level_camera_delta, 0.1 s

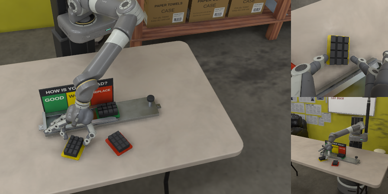R -243 1261 909, -19 93 -30, -96 -12 24, 69, tips 0 -47 176, 30 125 157, 0 45 178, -30 125 157. Base. Camera 1301, 4 73 68, 100 -5 0

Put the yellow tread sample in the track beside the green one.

R500506499500500500492t500503500i500501500m500497500r500501500 B500500500
